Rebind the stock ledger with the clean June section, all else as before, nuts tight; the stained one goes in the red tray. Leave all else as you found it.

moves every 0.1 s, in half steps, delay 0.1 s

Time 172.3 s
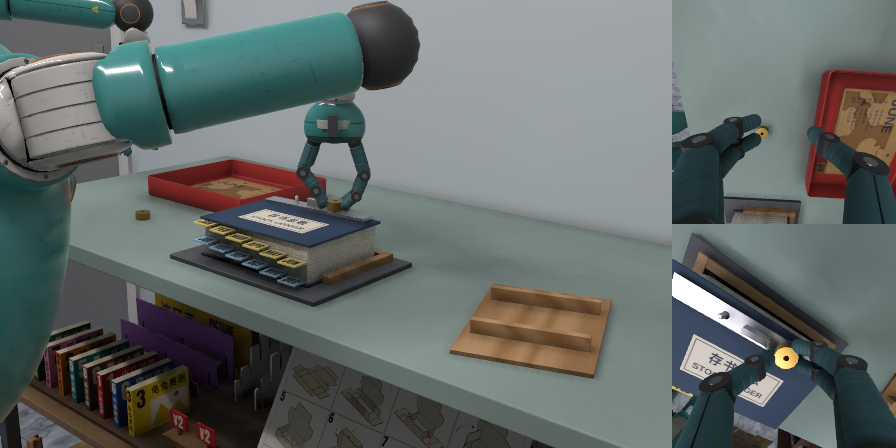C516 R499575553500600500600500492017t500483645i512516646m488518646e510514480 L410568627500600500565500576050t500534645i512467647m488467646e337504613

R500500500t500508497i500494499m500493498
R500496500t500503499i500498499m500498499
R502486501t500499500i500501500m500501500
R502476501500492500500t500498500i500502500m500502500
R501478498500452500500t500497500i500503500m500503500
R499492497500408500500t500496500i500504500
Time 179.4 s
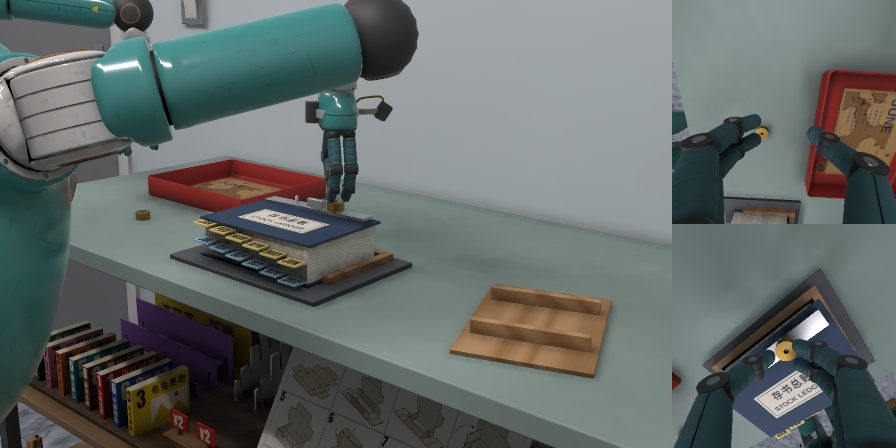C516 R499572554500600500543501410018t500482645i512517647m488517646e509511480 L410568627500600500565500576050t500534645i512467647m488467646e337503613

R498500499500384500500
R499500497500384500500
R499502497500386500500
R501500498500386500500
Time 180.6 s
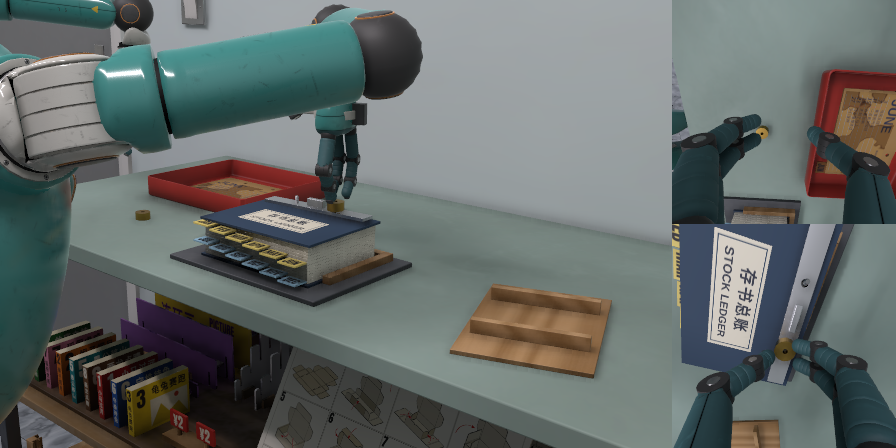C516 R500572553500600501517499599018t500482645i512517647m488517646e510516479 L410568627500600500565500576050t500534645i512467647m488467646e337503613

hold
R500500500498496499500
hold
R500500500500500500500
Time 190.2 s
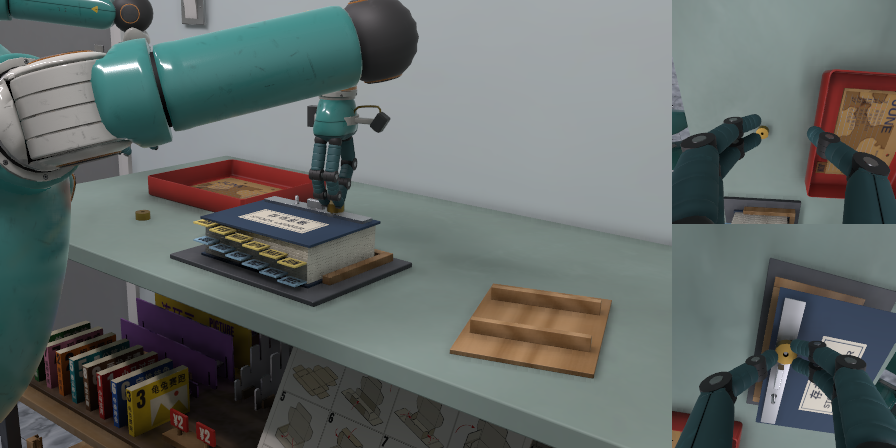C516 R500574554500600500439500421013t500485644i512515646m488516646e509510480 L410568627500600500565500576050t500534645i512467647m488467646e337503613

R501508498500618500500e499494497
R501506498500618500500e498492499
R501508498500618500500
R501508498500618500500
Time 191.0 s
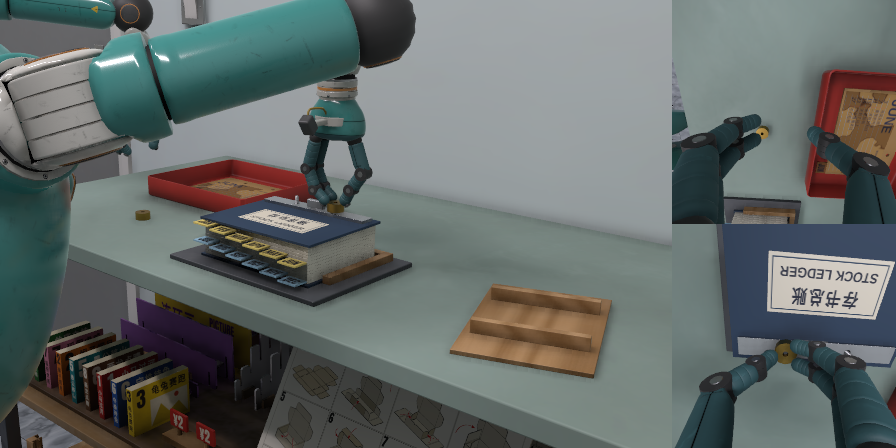C516 R500574553500600500430500571013t500485645i512514646m488515646e508506480 L410569627500600500565500576050t500534645i512467647m488467646e337504613

R500506500499570502500
R500508500
hold
R500508500500502500500
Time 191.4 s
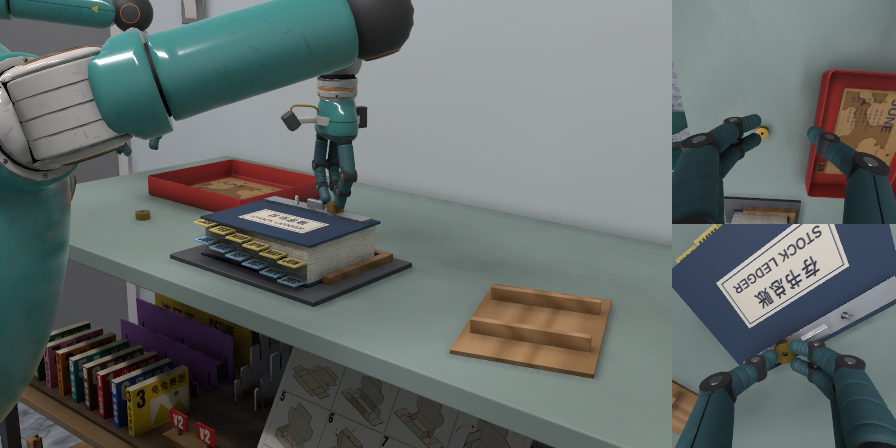C516 R500574553500600500464500593012t500485645i512514646m488514646e508506480 L410568627500600500565500576050t500534645i512467647m488467646e337503613

hold
hold
R500496500t500503500m500498500
R500488500500492500500t500501500i500499500m500499500
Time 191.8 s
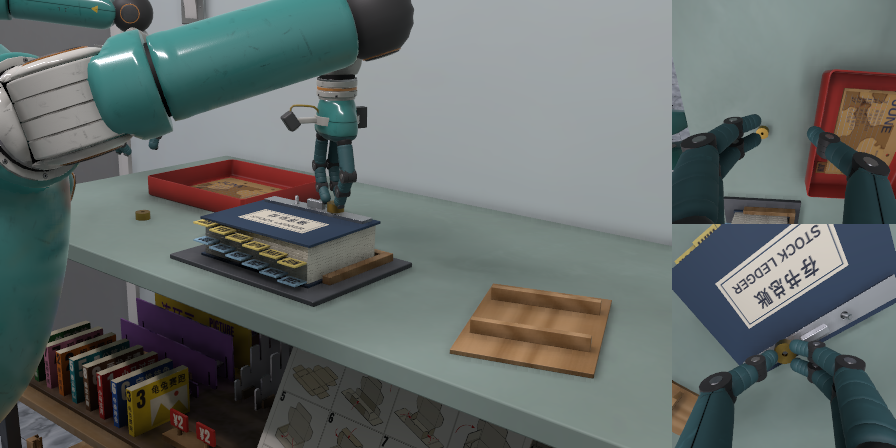C516 R500574553500600500465500594012t500485645i512514646m488514646e508506480 L410568627500600500565500576050t500534645i512467647m488467646e337503613

R500488500500452500500t500499500i500501500m500501500
R500494500500410500500
R502500501499390502500t500497500i500502500m500502500e502506501
R502500501499384502500t500498501i500502501m500502501
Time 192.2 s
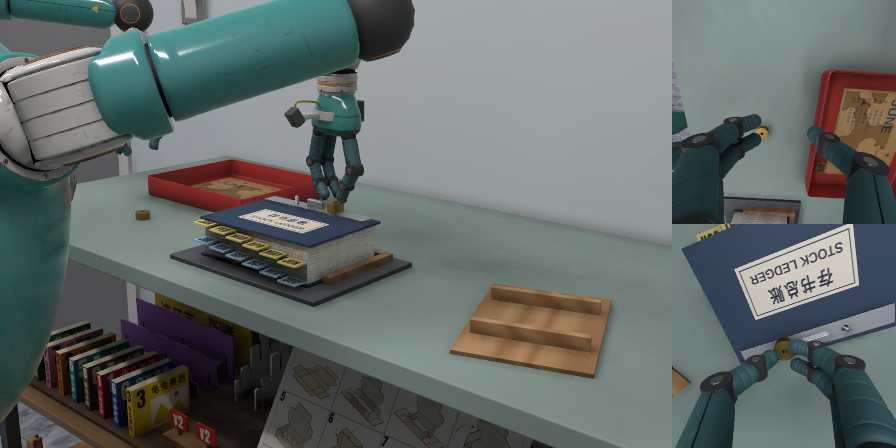C516 R500572553500600500428500570013t500485645i512515646m488515646e508506479 L410568627500600500565500576050t500534645i512467647m488467646e337504613

R501500503500384500500t500498501
R501500503500384500500
R499500502500384500500i500501500m500501500
R499500502500384500500
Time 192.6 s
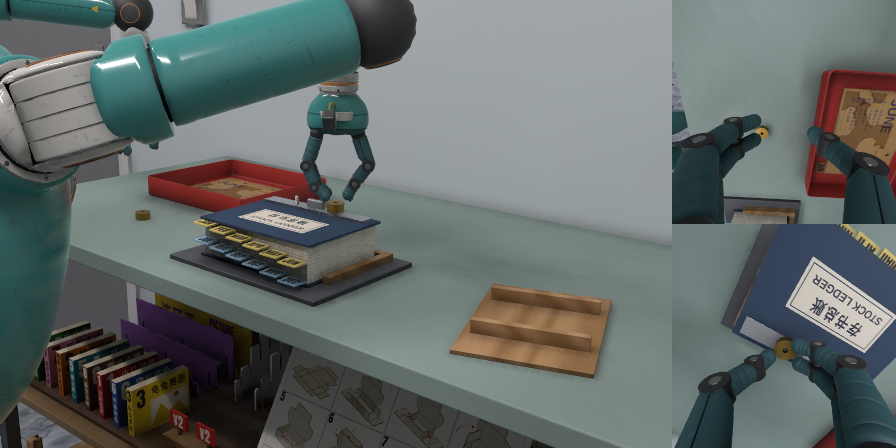C516 R500572553500600500400500492017t500482645i512516647m488516647e509509480 L410568627500600500565500576050t500534645i512467647m488467646e337504613

R499500502500384500500e501504498
R499502502500384500500
R499502502500384500500
R497504501500384500500
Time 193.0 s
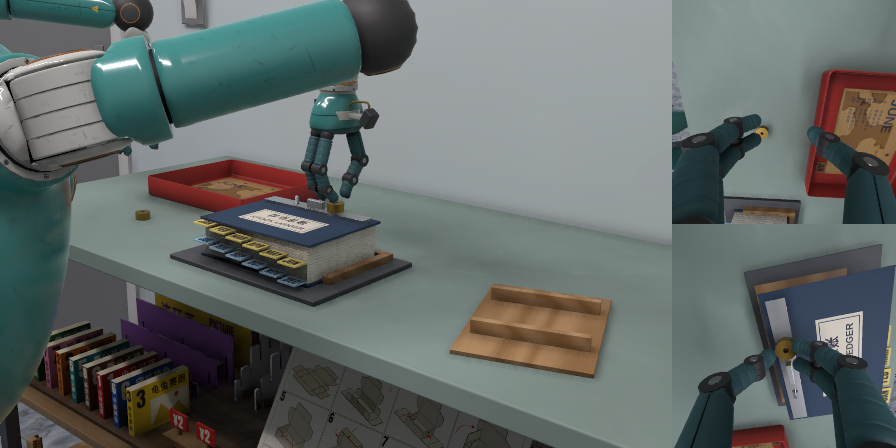C516 R500572554500600500441500420017t500482646i512517646m488517647e509511480 L410568627500600500565500576050t500534645i512467647m488467646e337503613

R497500501500384500500
R498500499500384500500e501502498
R498500499500384500500
R498500499500384500500
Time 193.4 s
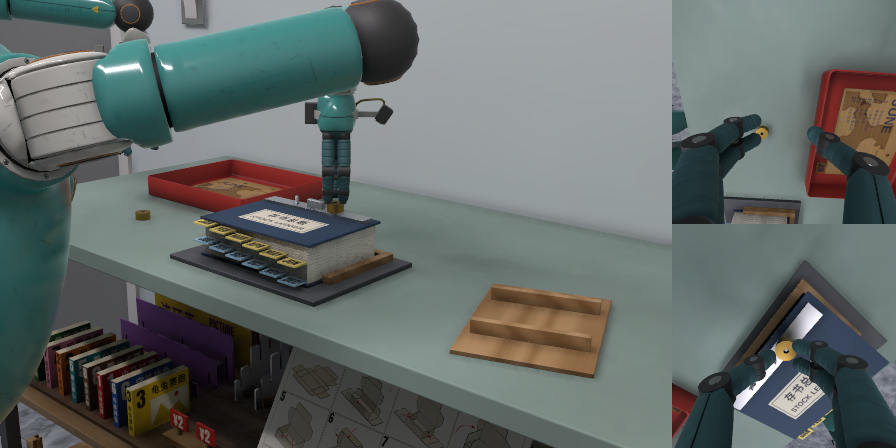C516 R499572554500600500521500402017t500482646i512517646m488517647e509512480 L410568627500600500565500576050t500534645i512467647m488467646e337504613

R498500499500384500500
R498500499499384502500
R498500499499384502500
R499500497500384500500e501502498
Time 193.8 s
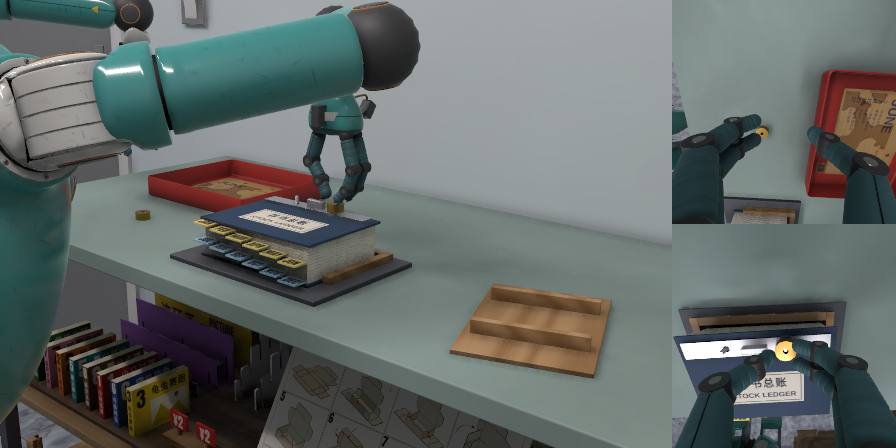C516 R499572554500600500588500452017t500482646i512517646m488517647e510515480 L410568627500600500565500576050t500534645i512467647m488467646e337504613

R501500498500384500500
R501500498500384500500
R501502498500384500500
R501500498500384500500
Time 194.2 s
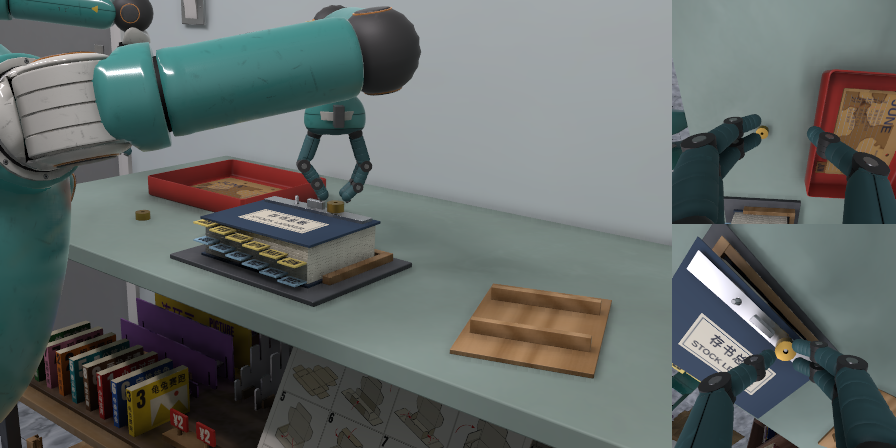C516 R499572553500600500594500534017t500482646i512517646m488517647e510516480 L410568627500600500565500576050t500534645i512467647m488467646e337503613

R501500498499384502500e501502498
R501500498499382502500
R503500499500384500500
R503500499500392500500
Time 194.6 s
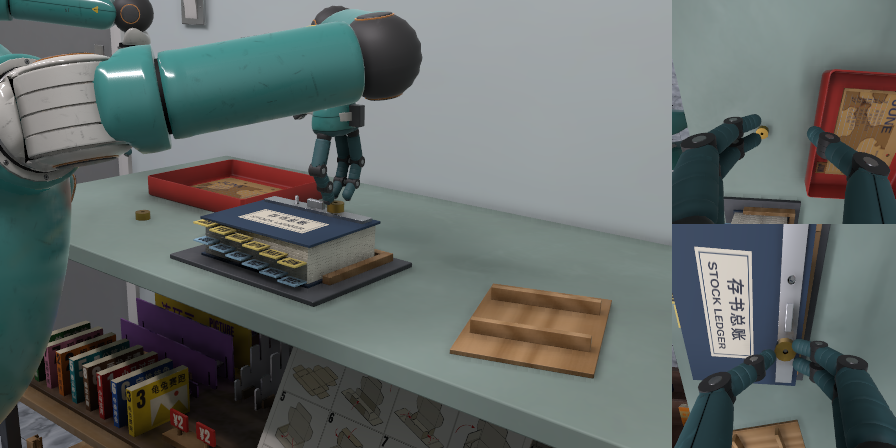C516 R499572553500600500536500593017t500482646i512517646m488517647e511517479 L410568627500600500565500576050t500534645i512467647m488467646e337504613

R500500500500430500500
hold
R500502500500496500500
hold
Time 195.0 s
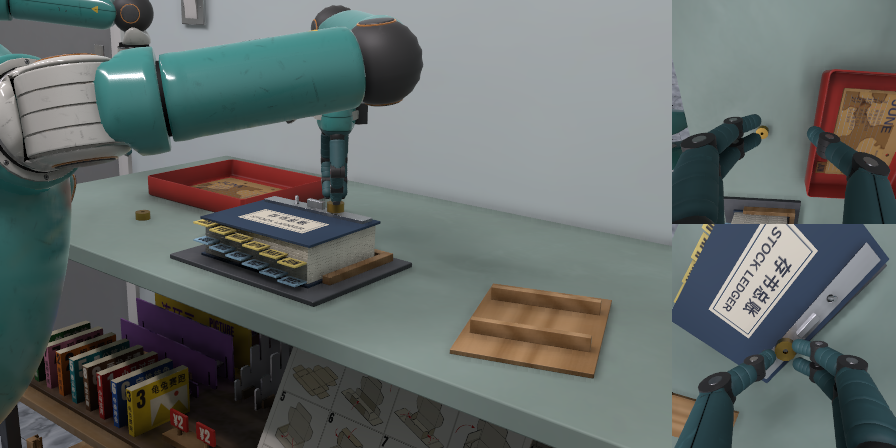C516 R500572553500600500495500600017t500482646i512517646m488517647e511518479 L410568627500600500565500576050t500534645i512467647m488467646e337504613

R500502500
R500510500t500504499i500498499m500497499
R500518500500508500500t500501500i500498500m500498500
R500514500500548500500t500504498i500497499m500496499
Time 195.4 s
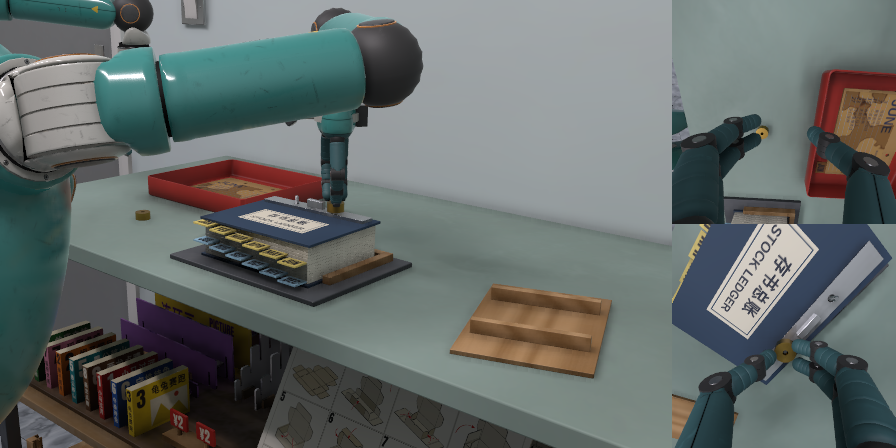C516 R500574553500600500497500600014t500484645i512516646m488516646e511519479 L410568627500600500565500576050t500534645i512467647m488467646e337504613

R497506501500590500500t500504498i500497499e499496502
R497506501500612500500
R497506501500616500500t500504499i500498500m500497499
R499506502500618500500e498490499
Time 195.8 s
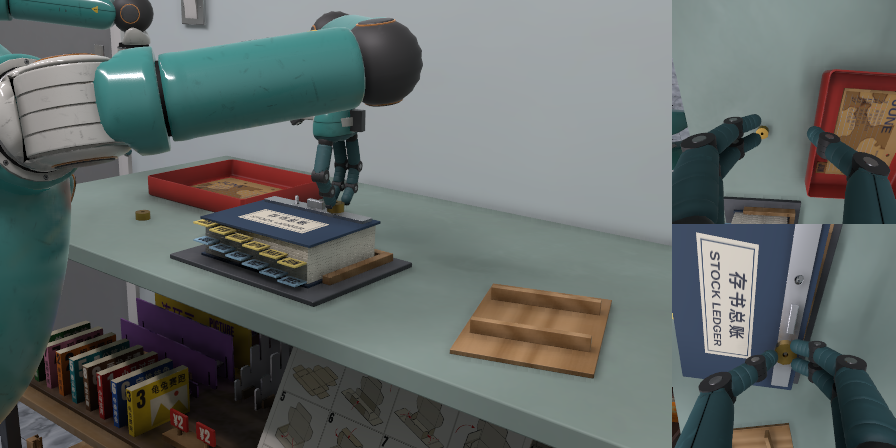C516 R499574553500600500564500576013t500485644i512515646m488515646e511518479 L410568627500600500565500576050t500534645i512467647m488467646e337504613

R499506502500618500500
R499506502500618500500
R499506502500616500500
R499506502500618500500
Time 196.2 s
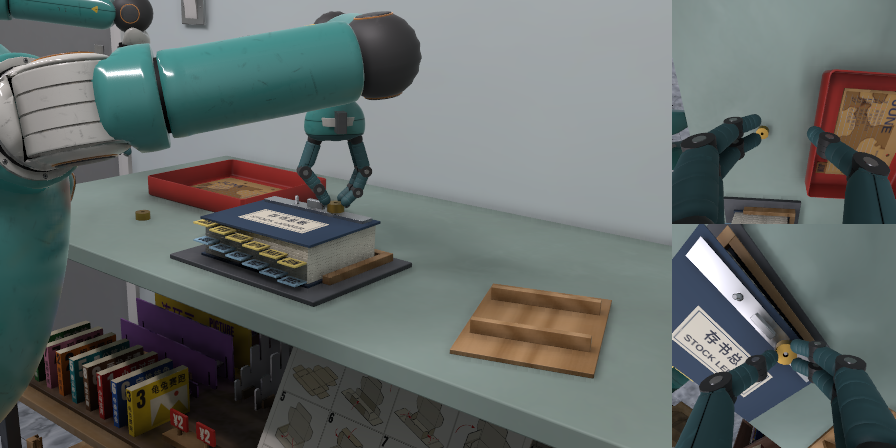C516 R499574553500600500600500502013t500485644i512515646m488515646e510516480 L410569627500600500565500576050t500534645i512467647m488467646e337503613

R501506503500618500500
R501506503499618502500e498490499
R501506503500618500500
R502506501500618500500
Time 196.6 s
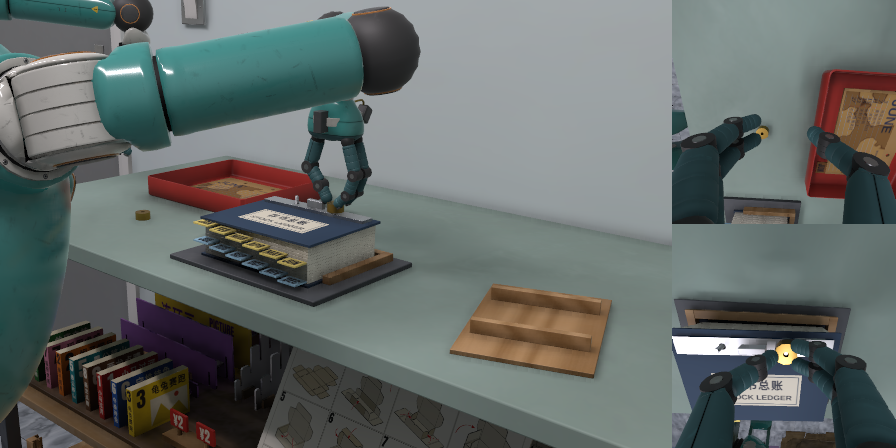C516 R499574554500600500567500426013t500485644i512515646m488516646e510514480 L410568627500600500565500576050t500534645i512467647m488467646e337503613

R502506501500616500500
R502506501500616500500
R502506501500618500500
R502506501500618500500e498490499
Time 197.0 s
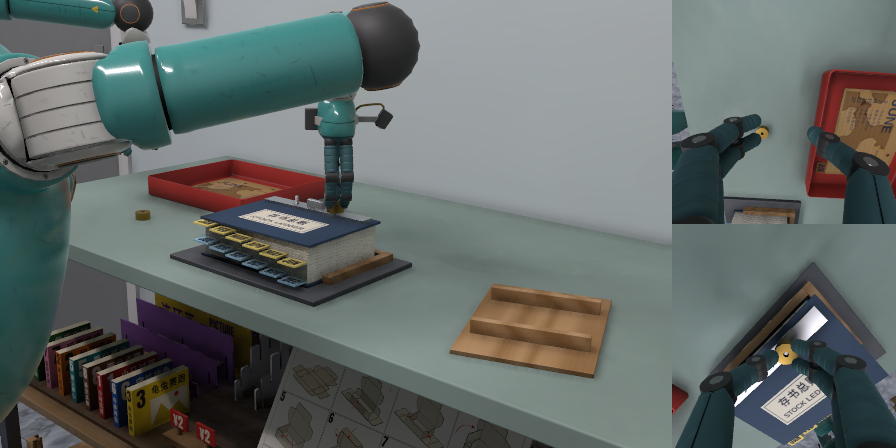C516 R500574554500600500489500401013t500485644i512516646m488516646e510514480 L410568627500600500565500576050t500534645i512467647m488467646e337503613

R503506499500618500500
R501506498500618500500
R501506498500618500500
R500506500500618500500e497490501
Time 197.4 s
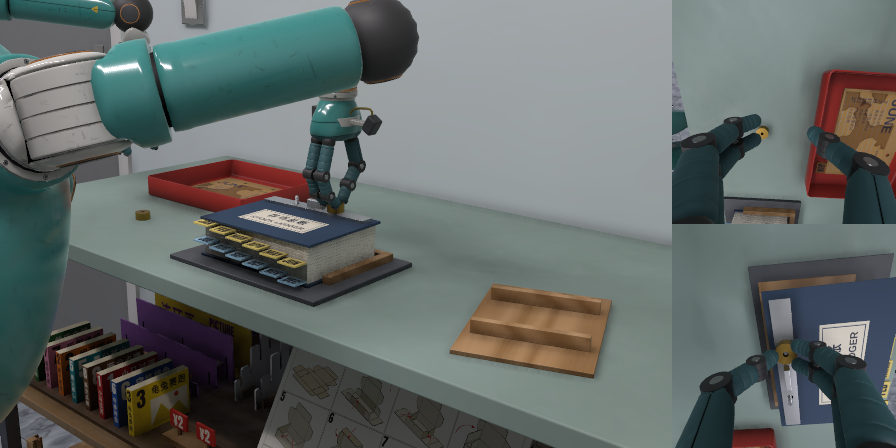C516 R500574554500600500418500443013t500485644i512515646m488515646e509512480 L410568627500600500565500576050t500534645i512467647m488467646e337504613

R500506500500618500500
R500506500500618500500
R501506498500618500500t500502500i500496499m500496499
R499506497500618500500e497488501
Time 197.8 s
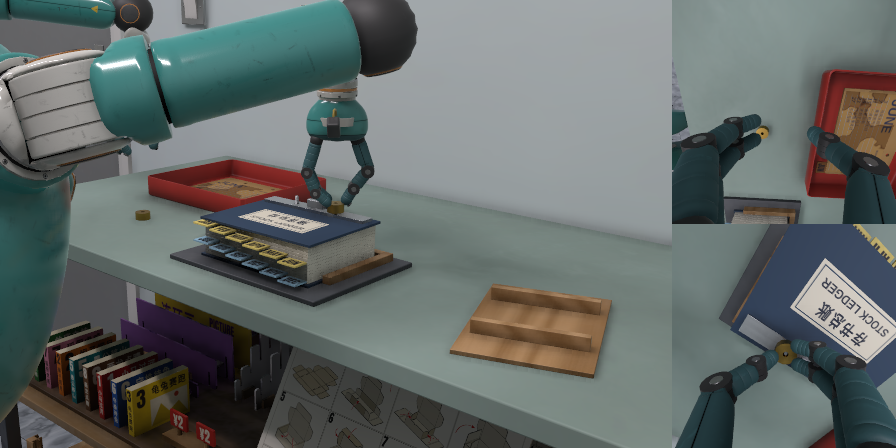C516 R500574553500600500403500525013t500485645i512515646m488515646e509510480 L410568627500600500565500576050t500534645i512467647m488467646e337503613

R498506499500616500500
R500506500500616500500t500503499i500497499m500497499
R500506500502610501500i500498499
R500506500500572500500t500504499
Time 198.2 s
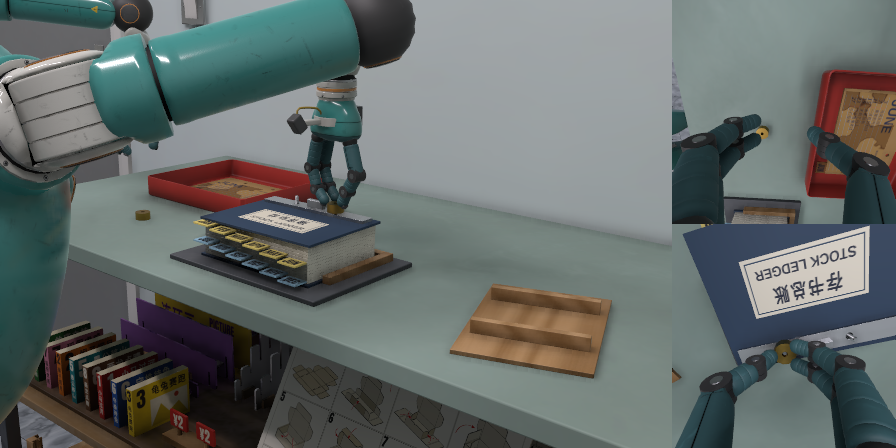C516 R500574553500600500452500588013t500484645i512514646m488514646e508507480 L410568627500600500565500576050t500534645i512467647m488467646e337504613

hold
R500506500
hold
R500504500t500503500m500498500
R500496500t500501500i500499500m500499500
R502488501500492500500t500499500i500501500m500501500
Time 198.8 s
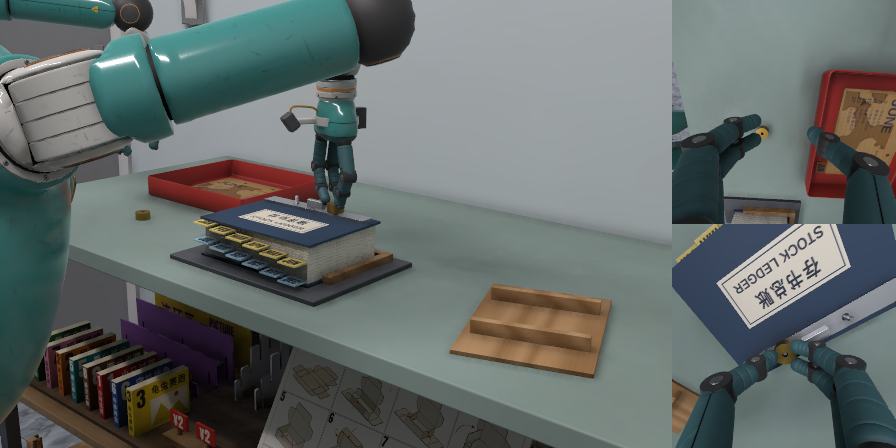C516 R500574553500600500463500593013t500485645i512515646m488515646e508507480 L410568627500600500565500576050t500534645i512467647m488467646e337504613

R502488501502452501500t500497500i500502500m500502500
R502494501502410501500t500494500i500506500m500506500e501500498
R502500501500388500500t500490500i500510500m500510500
R501498503500384500500t500491500i500509501
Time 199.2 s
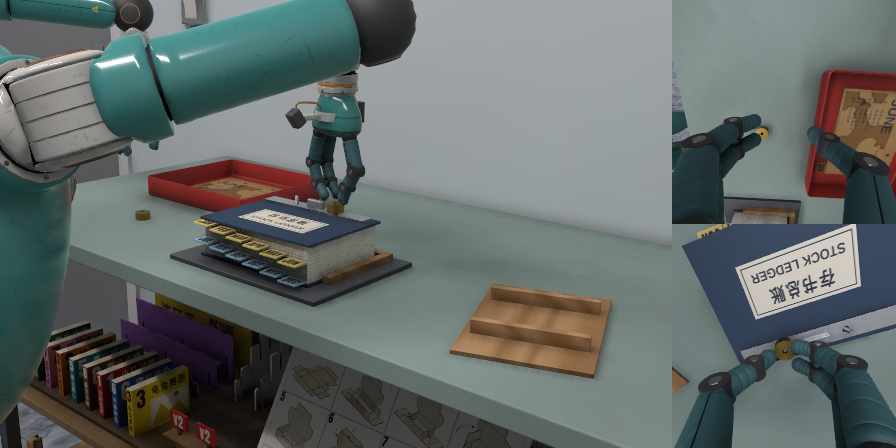C516 R500573553500600501427500568020t500481645i512518646m488518646e508507479 L410568627500600500565500576050t500534645i512467647m488467646e337504613

R501500503500384500500m500506500
R502502501498384499500
R500500500498384499500
R499500502499384502500e501508503
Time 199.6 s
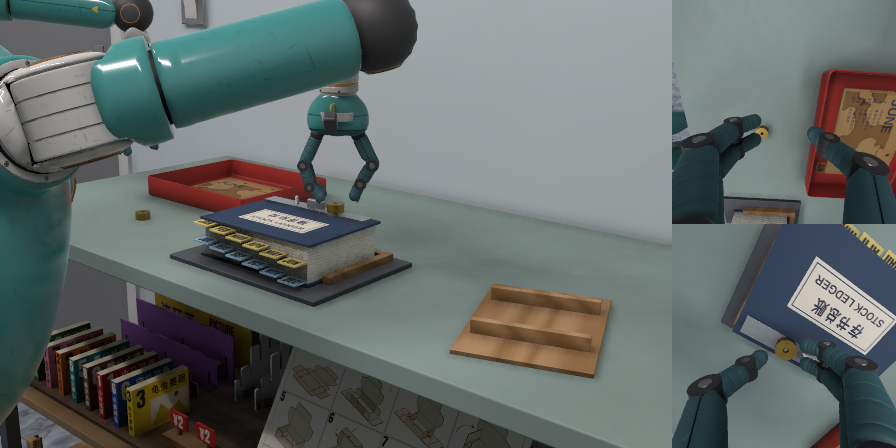C516 R500572553500600500401500490035t500473645i512525647m488525646e509510480 L410568627500600500565500576050t500534645i512467647m488467646e337504613

R499502502499384502500
R498500504500382500500
R497502501500382500500
R497500501500384500500e501504498
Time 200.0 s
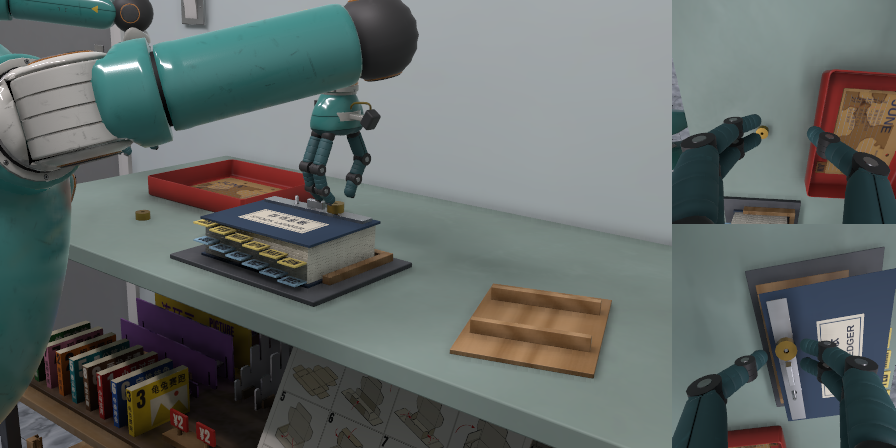C516 R500572554500600500443500418035t500473645i512525647m488525646e509512480 L410568627500600500565500576050t500534645i512467647m488467646e337504613

R497500501500384500500
R497500501500392500500
R500502500500432500500
R500500500500474500500
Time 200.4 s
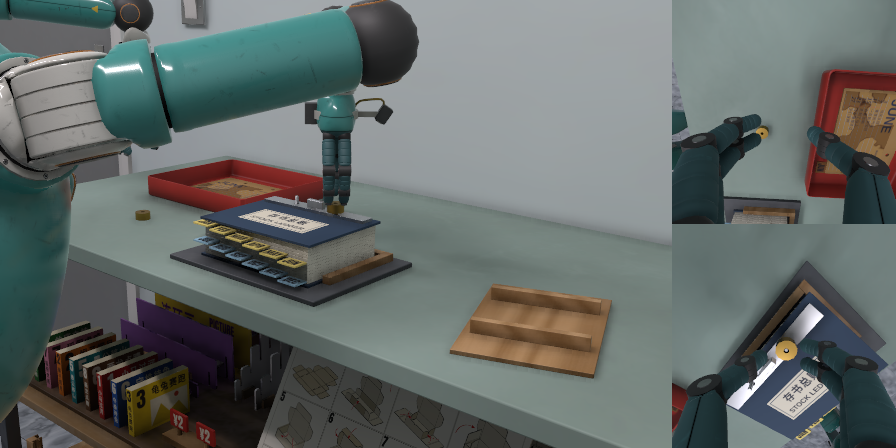C516 R499572554500600500518500402035t500473645i512525647m488525646e510513480 L410568627500600500565500576050t500534645i512467647m488467646e337503613

hold
hold
hold
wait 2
R500508500t500501500i500499500
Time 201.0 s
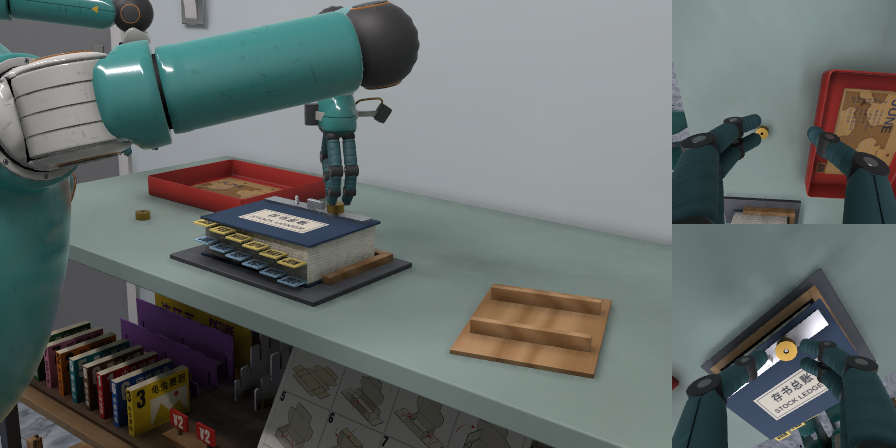C516 R499572554500600500523500403035t500473645i512525647m488525646e510513480 L410568627500600500565500576050t500534645i512467647m488467646e337503613

R501516498t500505499i500496499m500496500
R501520498t500501500i500499500m500499500
R503518499t500506499i500495499m500496499
Rt500501500i500499500m500499500
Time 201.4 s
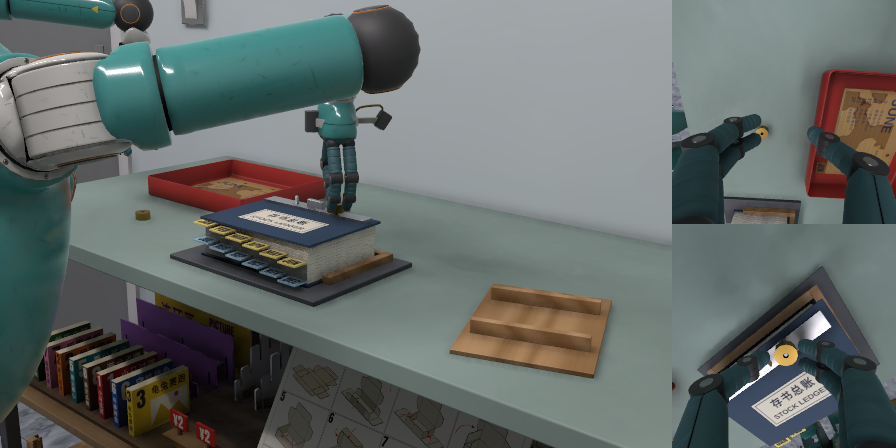C516 R500576554500600500523500403030t500476645i512523646m488523646e510515480 L410568627500600500565500576050t500534645i512467647m488467646e337503613

R500504500t500506499i500495499m500496499
Rt500498501i500501501m500501501
Rm500501501
Rt500502501i500498501m500498501
Ri500495500m500496500
Rt500505500m500495500
